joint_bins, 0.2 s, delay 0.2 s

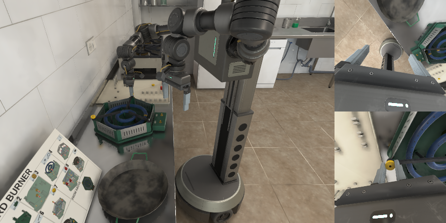R joints 80 38 -99 91 -75 -9 155, 525 -295 123, 0 0 -100, 21 98 0, 24. L joints 132 48 -120 128 -75 23 -172, 418 323 384, 0 0 -100, 38 -93 0, 110. Torso joints 875. Base. Camera 643 986 790, -23 -81 -54, -96 28 -1

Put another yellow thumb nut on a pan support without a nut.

128 128 128 128 128 128 128 88 128 128 128 128 128 128 128 255 128 128 128 128
